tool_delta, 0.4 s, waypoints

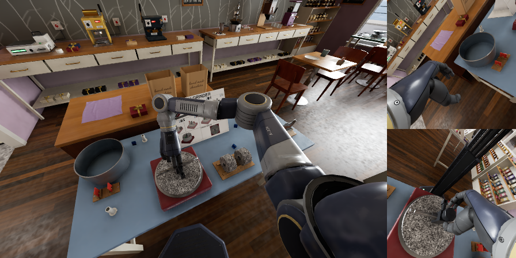R -70 490 286, 0 100 0, 20 0 -98, 45, tips 15 16 124, 24 76 125, 6 77 125, -10 40 66, -21 39 60. L -656 406 123, 1 100 -2, -4 -2 -100, 52, tips 15 -14 125, 24 -80 125, 6 -80 125, -10 -40 66, -22 -39 60. Base. Camera 691, 0 73 68, 100 0 0

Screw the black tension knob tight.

R500500500500500500486t500506500i500493500m500493500r500500500l500500500 L499500500500500500499t500500500i500500500m500500500r500500500l500501500 B500500500
